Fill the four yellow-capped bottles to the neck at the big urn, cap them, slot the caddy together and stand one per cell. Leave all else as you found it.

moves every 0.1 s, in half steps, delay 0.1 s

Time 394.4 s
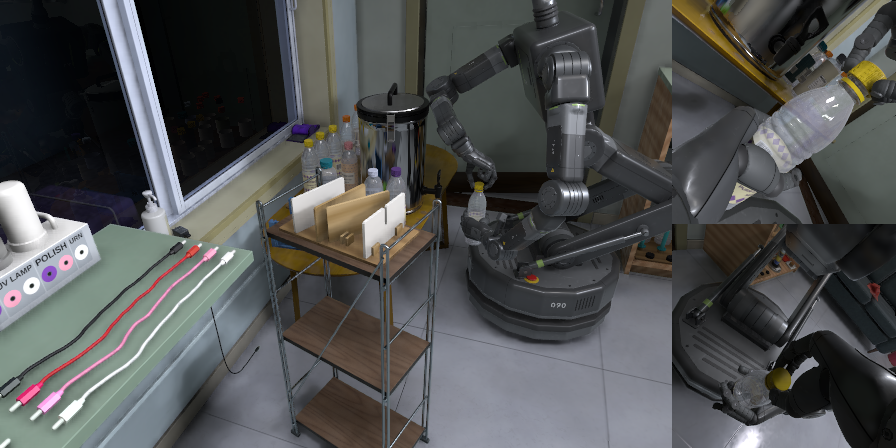C530 R613678613500600500599500489023t516528624i524567625m506566625r490543556l478542550e593620687 L616711622539504592592502461027t517478624i524428627m504445618r486444619l471407608e643650531

Rt499518495
hold
L501498502500500500500
hold
hold
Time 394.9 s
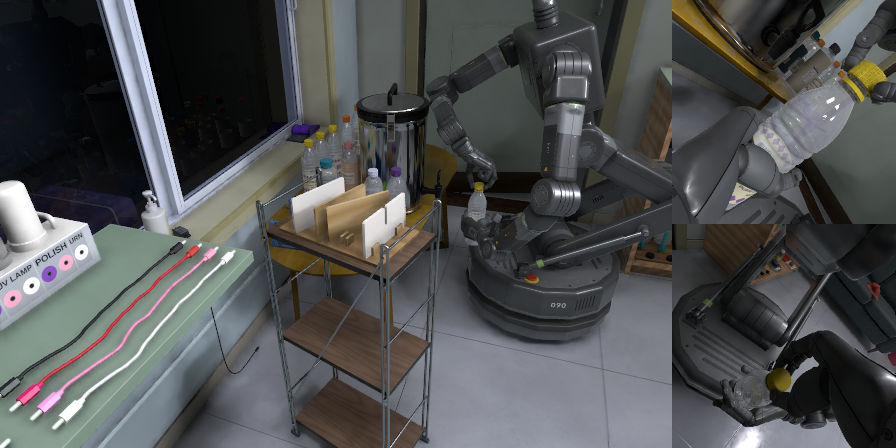C530 R613678613500600500599500489024t515528625i524567625m506566625r490543556l478542550e593620687 L617712621547504588588502453027t517478624i524428627m504445618r486444619l471407608e639650531

hold
hold
R503498501 L501496502
hold
hold
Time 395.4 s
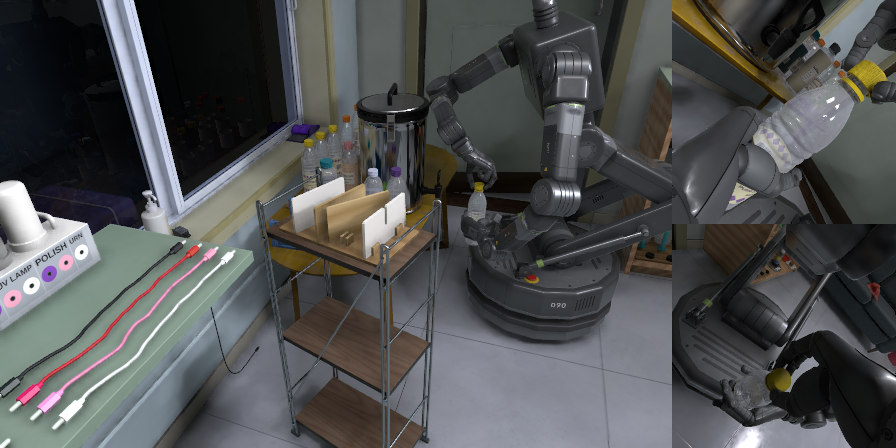C530 R613678613500600500599500489024t515528625i524567625m506566625r490543556l478542550e593620687 L617711621547504588588502453027t517478624i524428627m504445618r486444619l471407608e639650531

R503498501
hold
hold
Rt500509498i499496499m500496499
R503498501500508500500t500501500i500500501m500499500 L500498500500498500500
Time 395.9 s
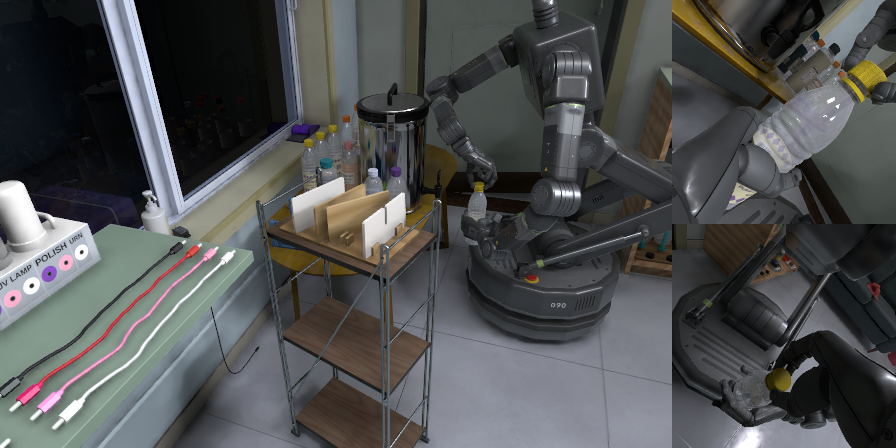C530 R613678613500600500599500489024t515528625i524567625m506566625r490543556l478542550e593620687 L617711621547504588588502453027t517478624i524428627m504445618r486444619l471407608e639650531

R503498501500534500500t500499500i500501500m500501500 L498498501500486500500
R501498502500564500500t500499500i500502500m500502500 L496498505499472498500
R501500502500594500500t501499500i500503500m500502500 L496498505499462498500
R502500504500612500500t501498500i500503500m500503500 L495496503500460500500
R503498501498622501500t501496500i500503500m500504500r500499504l500499503 L494498501500460500500
